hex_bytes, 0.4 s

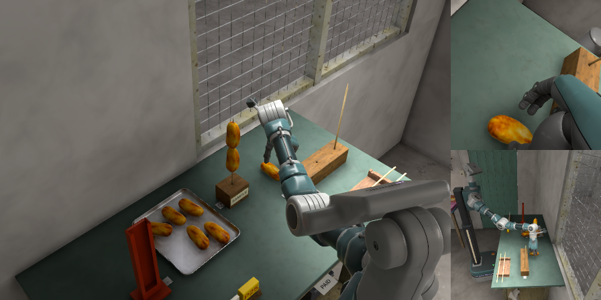R 153 1016 1101, -24 97 -8, 76 24 60, 44, tips 15 17 125, 24 76 126, 6 76 125, -10 40 66, -21 39 60. Base. Camera 1930, 0 67 74, 100 0 0

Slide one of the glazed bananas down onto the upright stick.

7EC80490A81389681B893800800800800800800800800800800800800800800800800800800
